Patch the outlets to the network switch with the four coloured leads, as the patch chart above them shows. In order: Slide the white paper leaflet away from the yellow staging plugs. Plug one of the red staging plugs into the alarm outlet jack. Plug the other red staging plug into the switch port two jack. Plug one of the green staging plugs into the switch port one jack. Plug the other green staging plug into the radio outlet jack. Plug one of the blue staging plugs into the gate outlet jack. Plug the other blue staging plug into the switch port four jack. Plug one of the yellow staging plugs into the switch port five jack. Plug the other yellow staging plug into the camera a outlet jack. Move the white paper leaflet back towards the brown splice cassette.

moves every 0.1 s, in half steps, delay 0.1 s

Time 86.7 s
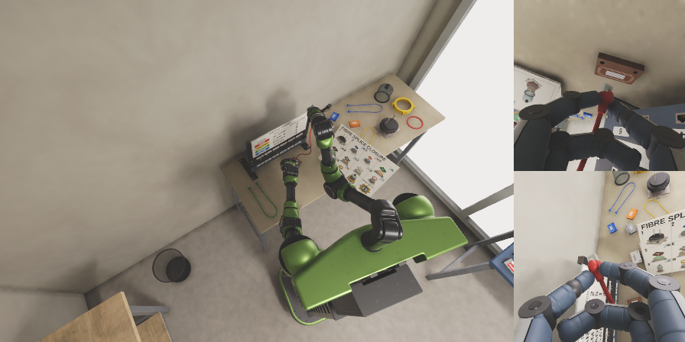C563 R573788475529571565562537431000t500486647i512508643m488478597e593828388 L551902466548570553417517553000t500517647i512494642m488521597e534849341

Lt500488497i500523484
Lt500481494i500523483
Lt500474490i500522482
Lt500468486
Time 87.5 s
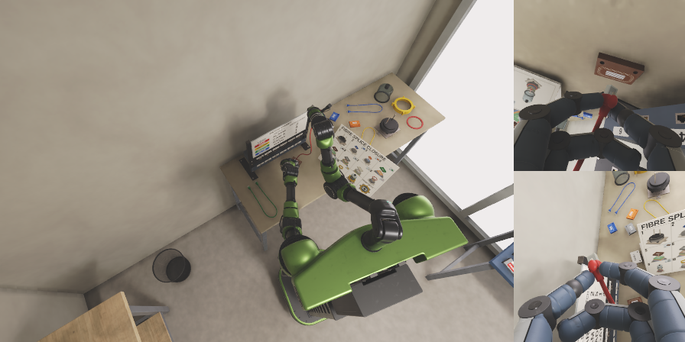C563 R572788475529571565562537431000t500486647i512508643m488478597e593828388 L551902466548570553417517553000t500515647i512496639m488521597e534849341

Lt500483493
hold
Li500524483
hold
Lt500482493
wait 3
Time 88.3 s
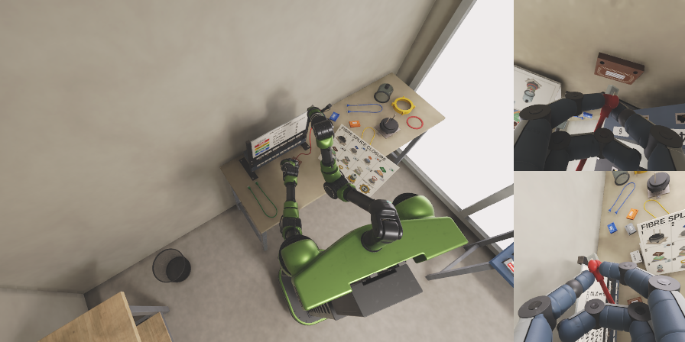C563 R572788475529571565562537431000t500486647i512508643m488478597e593828388 L551902466548570553417517553000t500516648i512497638m488521597e534849341

Lt500492496i500484505
Lt500489493i500479505
Lt500486491i500477506
Lt500488492i500477503
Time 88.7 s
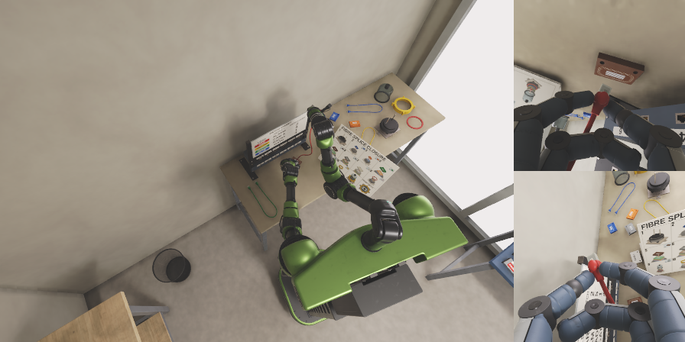C563 R572788475529571565562537431000t500486647i512508643m488478597e593828388 L551902466548570553417517553000t500512645i512486641m488521597e534849341

Lt500496498i500481501
Lt500506504i500498501
Lt500509506i500509501
Lt500508505i500513502
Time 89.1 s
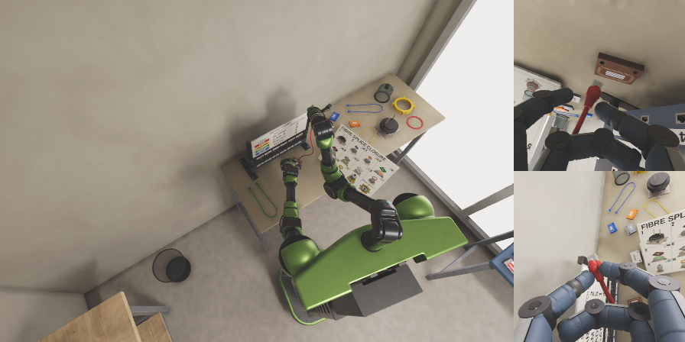C563 R572788475529571565562537431000t500486647i512508643m488478597e593828388 L551902466548570553417517553000t500506641i512466645m488521597e534849341

Li500510501
Li500505501
Lt500501501
hold
